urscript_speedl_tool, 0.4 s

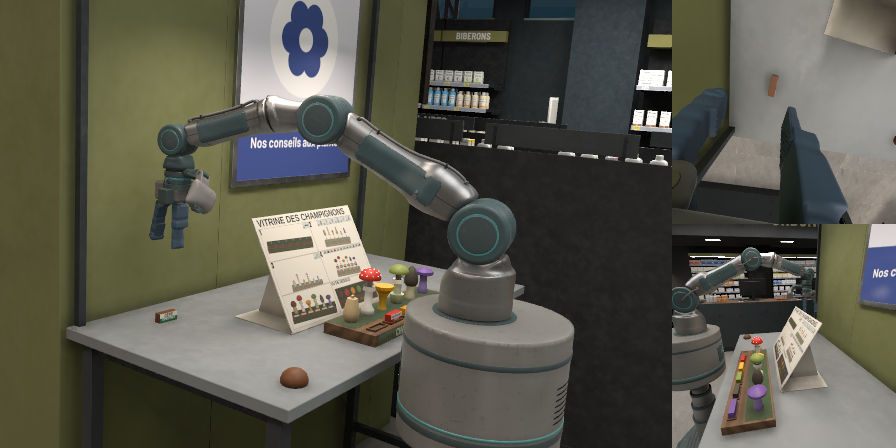R -361 367 1673, 1 100 -1, 78 -1 -63, 67. Base. Camera 569, 1 17 98, 100 -7 0

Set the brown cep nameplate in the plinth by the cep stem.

speedl(in_tool([-0.005, -0.038, 0.223, 0.00, 0.01, -0.10]), a=5)
rq_move(66)
set_base([0.000, 0.000, 0.000])
